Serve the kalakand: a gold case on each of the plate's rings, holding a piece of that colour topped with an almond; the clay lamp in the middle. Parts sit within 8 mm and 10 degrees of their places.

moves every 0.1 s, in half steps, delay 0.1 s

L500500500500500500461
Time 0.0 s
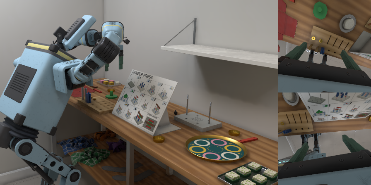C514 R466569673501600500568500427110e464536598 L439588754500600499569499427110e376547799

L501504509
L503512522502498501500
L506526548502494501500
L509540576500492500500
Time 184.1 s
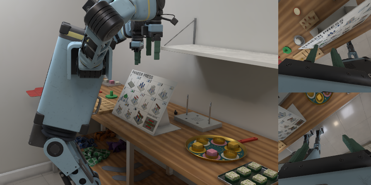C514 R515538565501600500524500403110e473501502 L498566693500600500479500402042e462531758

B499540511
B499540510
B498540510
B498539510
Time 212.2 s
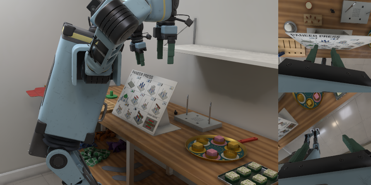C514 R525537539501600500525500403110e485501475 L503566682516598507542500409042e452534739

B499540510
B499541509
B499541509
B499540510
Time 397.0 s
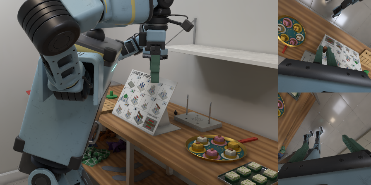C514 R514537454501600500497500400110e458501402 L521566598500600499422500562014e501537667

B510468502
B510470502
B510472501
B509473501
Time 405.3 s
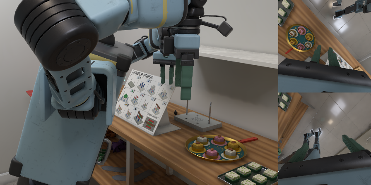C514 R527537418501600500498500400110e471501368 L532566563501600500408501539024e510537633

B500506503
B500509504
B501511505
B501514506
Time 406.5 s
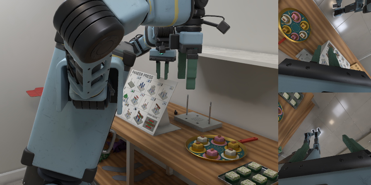C514 R533538446501600500505500400110e481501394 L528566591501600500405501532024e500537661

B501534515
B501535516
B501536516
B501537517
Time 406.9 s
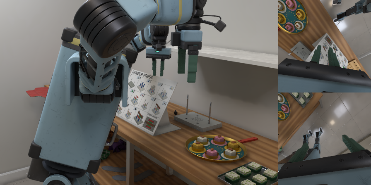C514 R536538468501600500511500401110e487501411 L523566612501600500404501527024e493537678

B501538517
B501539517
B501539517
B501539517
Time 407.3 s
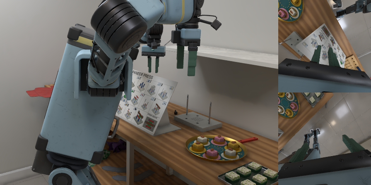C514 R538537489501600500516500401110e492501430 L518566633501600500402501522024e484537697

B502538517
B502539518
B501538517
B501537516
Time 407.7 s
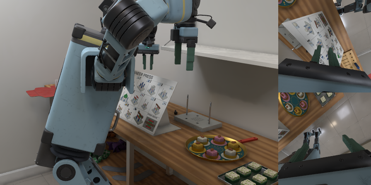C514 R540537508501600500520500402110e496501449 L512566650501600500402501517024e474537716

B501537516
B501535516
B501533515
B501532515
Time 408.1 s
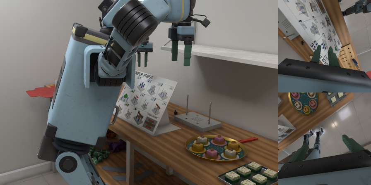C514 R539537529501600500525500403110e499501467 L505567669501600500401501513024e464537732

B501531514
B501529512
B501527511
B501524511
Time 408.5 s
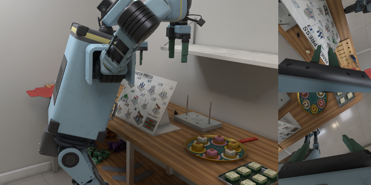C514 R539537545501600500529500404110e501501481 L499567684501600500400501509024e455537745

B500522510
B500519509
B501517508
B501514506
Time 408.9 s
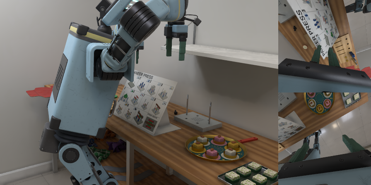C514 R537537558501600500532500405110e502501491 L493566696501600500400501505024e449537754

B501512505
B500509504
B500506503
hold
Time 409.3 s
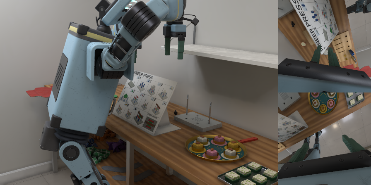C514 R537537563501600500533500406110e502501496 L491567700501600500400501504024e446537758

hold
hold
hold
hold
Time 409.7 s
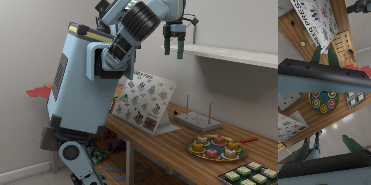C514 R537538563501600500533500406110e502501496 L491566700501600500400501504024e446537758

L501500503500500500540
L513504511500500500540
L529508522499500502540
L554512542499500502527
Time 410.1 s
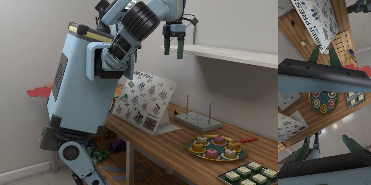C514 R537537563501600500533500406110e502501496 L493567702500600500400500504046e446538758

L577518560
L592522574
L599526578e527512494
L598536575501500498500e530512493
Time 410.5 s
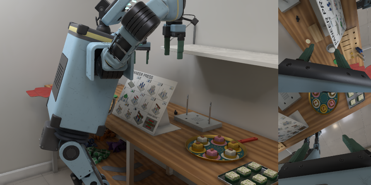C514 R537537563501600500533500406110e502501496 L510571716499600500400499504066e451542757

L592550574e532518491
L580574564501498498500e530528493
L567592553e528532492
L554610542501500498500e519540493
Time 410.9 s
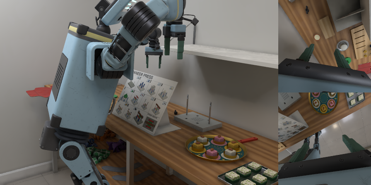C514 R537538563501600500533500406110e502501496 L528585731499600500400499503066e458547755

L541614530e515542492
L529624522e513546492
L521626513e511546491
L514624509
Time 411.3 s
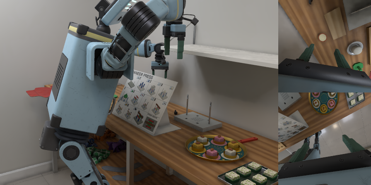C514 R537537563501600500533500406110e502501496 L536615738499600500400499503066e461557753

L509610505
L504582501
L503550499
L503524499
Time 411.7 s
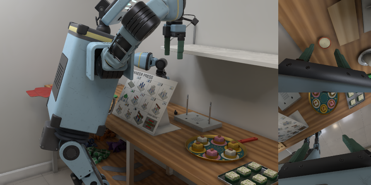C514 R537537563501600500533500406110e502501496 L537632739500600500400500504066e463565751

hold
hold
hold
L497514501498498499500
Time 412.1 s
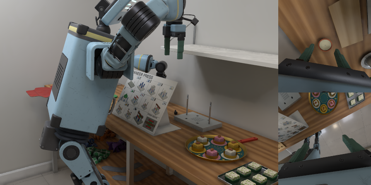C514 R537537563501600500533500406110e502501496 L538634738500600500400500504066e463565751

L496528501
L496536501
L498538499
L500532500
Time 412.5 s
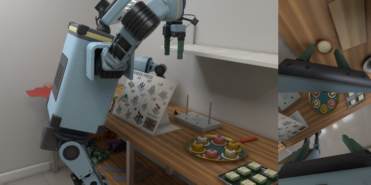C514 R537537563501600500533500406110e502501496 L537642739500600500400500503066e462568751

L500522500500500500497
hold
L500504500500500500497
hold
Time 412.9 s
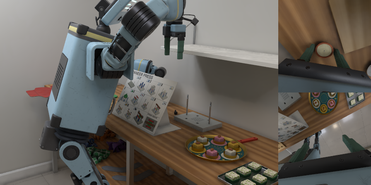C514 R537537563501600500533500406110e502501496 L537644739500600500400500503060e463570750

L500500500500500500497
hold
L500500500500500500497
hold
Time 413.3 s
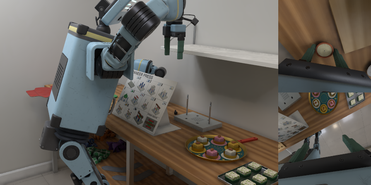C514 R537537563501600500533500406110e502501496 L537644739500600500400500503054e463570750

L500500500500500500497
hold
L500496500
L500484500
L500464500e499478508
L498434499
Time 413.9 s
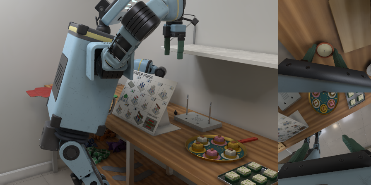C514 R537537563501600500533500406110e502501496 L537642739500600500400500503053e462568751

L496404499
L495386496
L491382495
L487378489499502502500
